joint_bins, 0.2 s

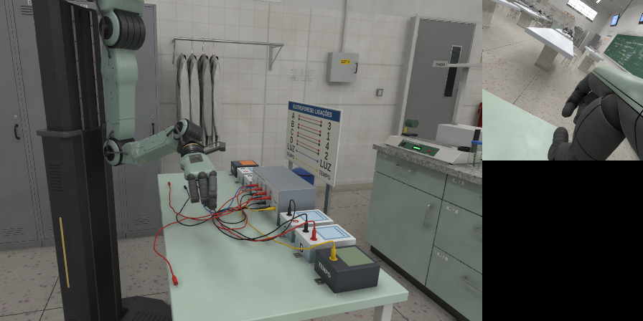R joints 22 -12 126 -33 -68 45, 459 -262 185, 24 -25 -94, 38 -87 33, 9, tips 22 36 129, 24 77 131, 8 52 90, -13 48 79. Torso joints 743. Base. Camera 680 -1023 528, -18 95 -25, 98 20 3

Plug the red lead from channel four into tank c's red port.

126 131 129 115 102 164 20 128 128 128 128 128 128 128 128 128 128 128 128 128 128 128 128
